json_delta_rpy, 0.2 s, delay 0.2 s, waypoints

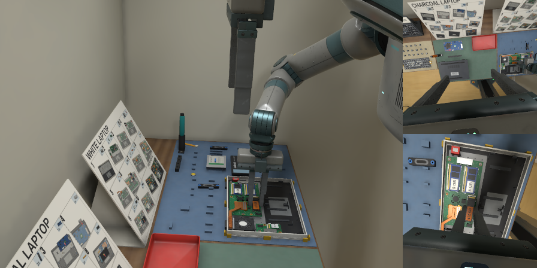R 368 -262 26, 0 -1 -100, -100 5 0, 21. L 485 194 513, 0 0 -100, 0 -100 0, 128. Base. Camera 550 908 736, -1 -92 -39, -100 -1 3

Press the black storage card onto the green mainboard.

{"right": {"position": {"x": 0.2, "y": -0.8, "z": 0.2}, "rotation": {"roll": 0.3, "pitch": 0.1, "yaw": -0.2}, "grip": 0.18}, "left": {"position": {"x": 0.8, "y": -0.9, "z": 0.1}}, "base": {"forward": 0.0, "left": -0.5, "turn_left": 0.0}}
